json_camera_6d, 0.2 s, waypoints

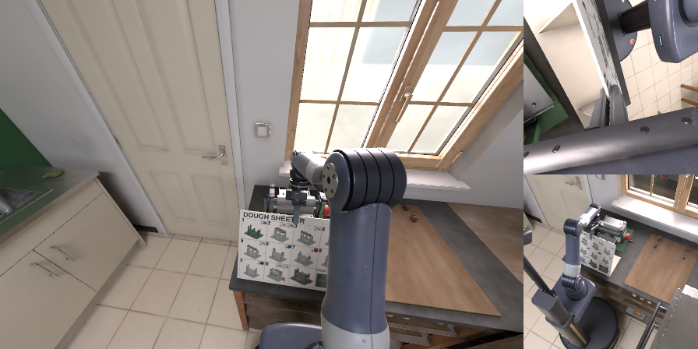R 127 169 653, -7 98 18, -12 18 -98, 3. Base. Camera 798, 0 -79 -61
{"arm": {"position": [0.127, 0.169, 0.653], "rotation": [0.991, 0.085, -0.103, -0.117, 0.176, -0.977], "gripper": 0.003}, "base": [0.000, 0.000, 0.000]}

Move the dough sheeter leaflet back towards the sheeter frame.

{"arm": {"position": [0.127, 0.172, 0.656], "rotation": [0.991, 0.086, -0.103, -0.117, 0.171, -0.978], "gripper": 0.000}, "base": [0.000, 0.000, 0.000]}
